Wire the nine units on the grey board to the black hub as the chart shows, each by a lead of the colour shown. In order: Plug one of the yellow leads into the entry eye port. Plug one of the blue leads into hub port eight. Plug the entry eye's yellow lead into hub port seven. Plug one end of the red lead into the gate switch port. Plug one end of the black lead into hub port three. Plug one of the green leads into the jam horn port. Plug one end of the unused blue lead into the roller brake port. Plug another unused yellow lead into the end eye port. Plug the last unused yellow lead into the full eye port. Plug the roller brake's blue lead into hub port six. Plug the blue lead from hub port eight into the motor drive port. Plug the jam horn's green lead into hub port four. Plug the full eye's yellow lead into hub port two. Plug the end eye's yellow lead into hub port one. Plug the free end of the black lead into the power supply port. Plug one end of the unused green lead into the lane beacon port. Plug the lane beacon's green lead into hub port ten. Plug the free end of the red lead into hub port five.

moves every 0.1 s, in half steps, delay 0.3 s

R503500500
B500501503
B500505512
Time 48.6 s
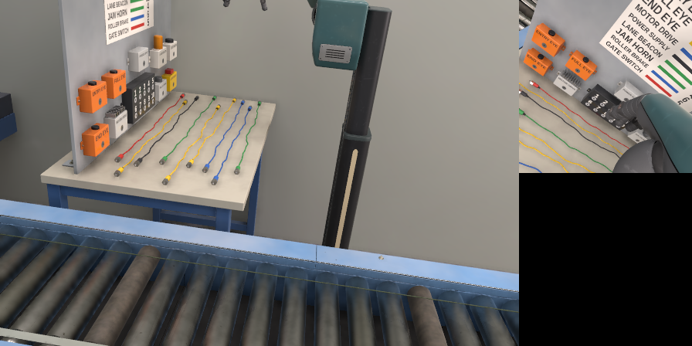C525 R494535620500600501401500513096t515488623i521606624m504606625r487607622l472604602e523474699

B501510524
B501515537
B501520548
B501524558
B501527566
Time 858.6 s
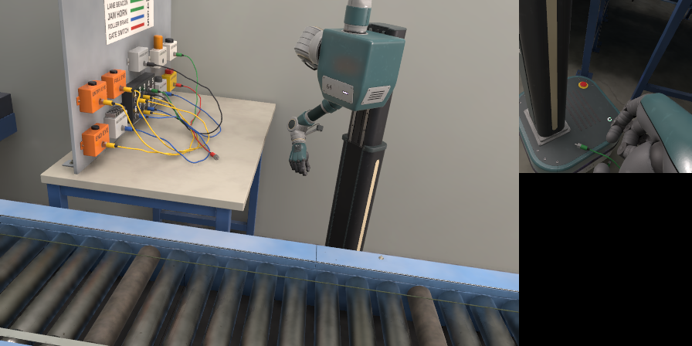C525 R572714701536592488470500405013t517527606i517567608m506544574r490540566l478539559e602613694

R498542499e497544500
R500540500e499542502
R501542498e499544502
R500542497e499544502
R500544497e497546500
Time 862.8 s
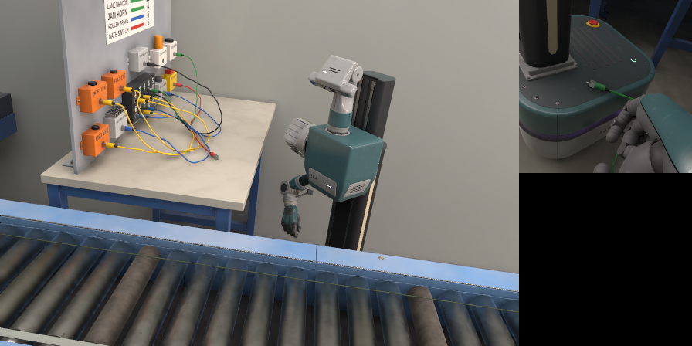C525 R571791696537592488470500405013t517527606i517567608m506544574r490540566l478539559e603691692

R480524404499496494500
R480524404499496494500
R484524409499496494500
R487520425498498496500
R490514444
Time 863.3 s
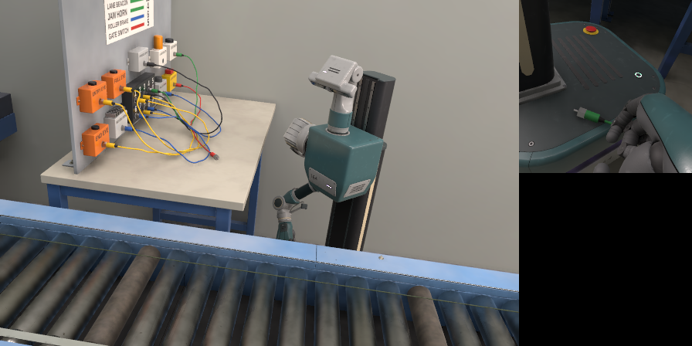C525 R565798671542590489473500404013t517527606i517567608m506544574r490540566l478539559e602698685

R495506471498500499500
R498502489
hold
hold
hold
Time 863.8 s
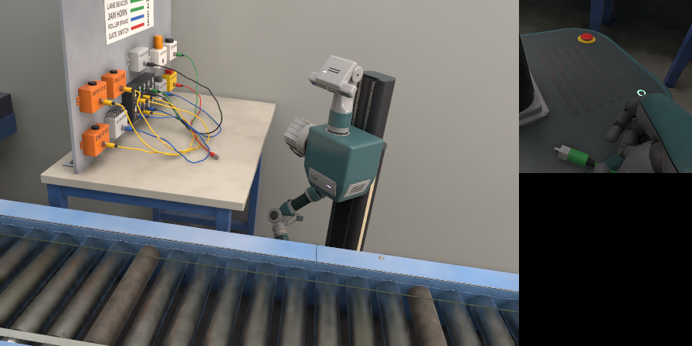C525 R563801656545589488475500403013t517527606i517567608m506544574r490540566l478539559e601703681

hold
R502502501
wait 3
R526522492
R549542485501502498500
R544542486
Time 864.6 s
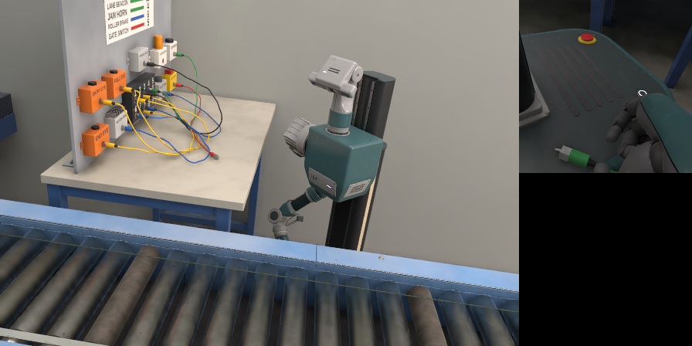C525 R563802657545589488475500403013t517527606i517567608m506544574r490540566l478539559e601703681

R518530493
R502518497
R498510499
hold
hold
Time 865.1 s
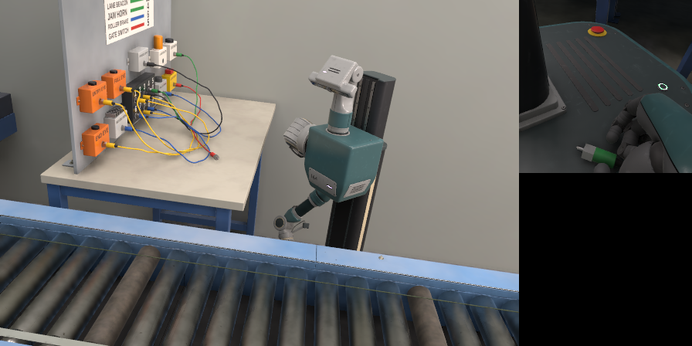C525 R571810655545588488474500403013t517527606i517567608m506544574r490540566l478539559e601705678

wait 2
Rt500502500i500497500
Rt500505500i500495500
hold
Ri501495500
Ri501495500
